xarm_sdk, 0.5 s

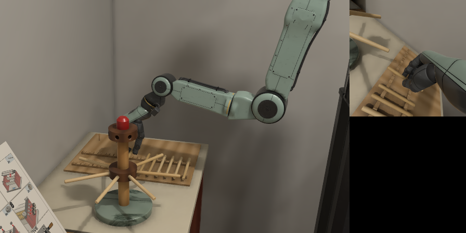R 599 -48 74, -7 0 -100, 100 0 -7, 4, tips 20 44 148, 31 67 150, 8 68 150, -13 51 68. Camera 246 1213 712, 15 -92 -36, -98 -17 3
arm.set_servo_cartesian([598.9, -48.4, 74.1, -175.9, -0.2, 89.9])
arm.set_gripper_position(31)
arm.move_thumb(19.5, 44.4, 148.4)
arm.move_index(31.0, 67.4, 150.1)
arm.move_middle(7.6, 68.0, 149.8)
arm.move_ring(-13.5, 50.7, 68.0)

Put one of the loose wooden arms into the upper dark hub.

arm.set_servo_cartesian([648.6, 38.3, 140.4, -176.1, 0.4, 88.3])
arm.set_gripper_position(0)
arm.move_thumb(21.7, 63.2, 141.9)
arm.move_index(29.1, 57.8, 146.6)
arm.move_middle(7.1, 60.1, 146.2)
arm.move_ring(-13.4, 50.8, 67.9)
